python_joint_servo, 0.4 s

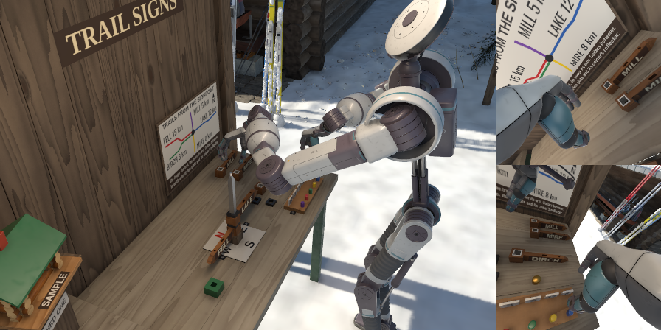R joints 42 56 -64 139 14 -101 104, 454 -206 179, 5 7 -100, 83 -56 0, 40, tips 21 16 153, 21 99 155, 8 54 93. L joints 67 12 -71 81 14 -93 52, 770 -29 176, -1 38 -93, -100 -2 0, 62, tips 22 -16 153, 29 -98 154, 6 -99 155. Torso joints 552. Base. Camera -112 1559 1347, 38 -74 -56, -90 -43 -3
right.servo_j([0.730, 0.978, -1.120, 2.424, 0.241, -1.758, 1.813])
right.gripper.move(0.040)
right.move_thumb(0.021, 0.016, 0.153)
right.move_index(0.021, 0.099, 0.155)
right.move_middle(0.008, 0.054, 0.093)
left.servo_j([1.177, 0.215, -1.237, 1.416, 0.245, -1.626, 0.914])
left.gripper.move(0.062)
left.move_thumb(0.022, -0.016, 0.153)
left.move_index(0.029, -0.098, 0.154)
left.move_middle(0.006, -0.099, 0.155)
torso.move(0.552)
base.move(0.000, 0.000, 0.000)

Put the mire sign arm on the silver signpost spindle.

right.servo_j([0.671, 1.098, -1.112, 2.415, 0.253, -1.738, 1.861])
right.gripper.move(0.041)
right.move_middle(0.009, 0.054, 0.092)
left.servo_j([1.188, -0.012, -1.311, 1.089, 0.177, -1.536, 0.934])
left.move_thumb(0.021, -0.017, 0.153)
